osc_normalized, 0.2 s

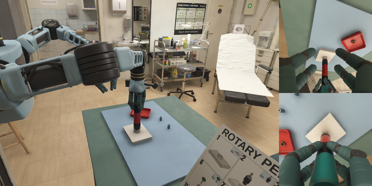R 529 -131 1026, 0 0 -100, -68 -73 0, 7, tips 19 -12 131, 19 11 130, -19 12 130, -19 -13 130. L 469 100 1034, 13 -48 -87, 97 26 0, 36, tips 19 26 131, 19 -26 131, -19 -26 131, -19 26 131. Base. Camera 221 -753 1407, 41 81 -41, 89 -45 2

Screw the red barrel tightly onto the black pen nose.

[-0.002, 0.003, 0.000, 0.003, 0.000, -0.641, 1.00, 0.000, 0.000, 0.000, 0.000, 0.000, 0.000, 0.000, 0.000, 0.000, 0.000, 0.000, 0.000, 0.000, 0.000, 0.000, 0.000, 0.000, 0.000, 0.36, 0.000, 0.000, 0.000, 0.000, 0.000, 0.000, 0.000, 0.000, 0.000, 0.000, 0.000, 0.000, 0.000, 0.000, 0.000]
